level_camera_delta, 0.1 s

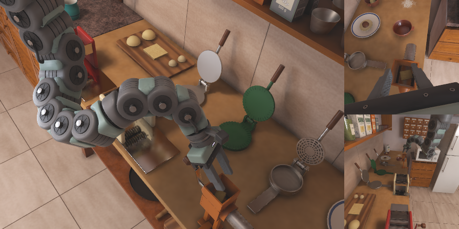R 182 770 471, 48 84 -25, -48 1 -88, 47. Base. Camera 1065, 4 74 67, 100 -5 0

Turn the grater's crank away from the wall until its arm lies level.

R475473512515510497500 B500500500
